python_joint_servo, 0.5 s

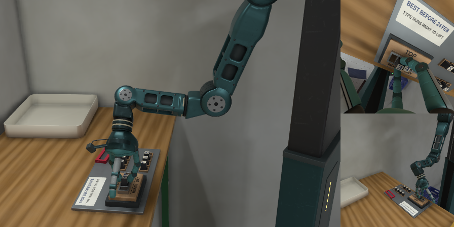R joints -33 13 85 41 -91 101, 362 269 83, -1 2 -100, 42 -91 -2, 83, tips 0 -115 131, 15 8 156, -15 9 156. Torso joints 824. Base. Camera -364 1090 780, 51 -76 -41, -83 -56 -1
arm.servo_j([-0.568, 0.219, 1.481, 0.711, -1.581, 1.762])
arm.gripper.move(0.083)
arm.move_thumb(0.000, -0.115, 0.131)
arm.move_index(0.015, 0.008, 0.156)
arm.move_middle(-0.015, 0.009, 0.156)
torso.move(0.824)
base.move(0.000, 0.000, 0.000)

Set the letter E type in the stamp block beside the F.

arm.servo_j([-0.568, 0.220, 1.454, 0.711, -1.561, 1.744])
arm.gripper.move(0.068)
arm.move_thumb(0.000, -0.116, 0.131)
arm.move_index(0.012, 0.007, 0.154)
arm.move_middle(-0.012, 0.007, 0.154)
